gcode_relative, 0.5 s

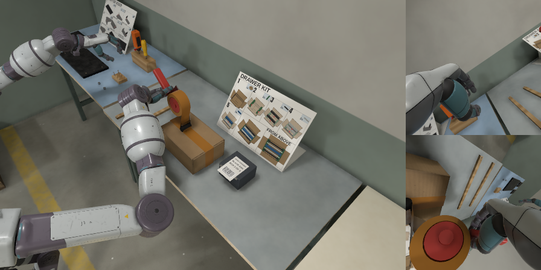R 885 98 249, 99 3 -14, -11 81 -57, 15, tips 12 38 152, 31 70 153, 5 77 155. L 837 510 274, 50 -4 -86, -86 7 -50, 36, tips 21 -30 153, 30 -86 155, 5 -86 154. Base. Camera 361 -809 1009, 44 55 -71, 78 -63 0

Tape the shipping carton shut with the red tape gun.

T1 G91 G1 X-0.2 Y55.5 Z-17.8 A-7.9 B-0.4 C0.1 S0.0
T1 M100 (thumb) 3.0 0.8 -0.9
T2 G91 G1 X0.0 Y0.0 Z0.0 A0.0 B0.0 C0.0 S36.3
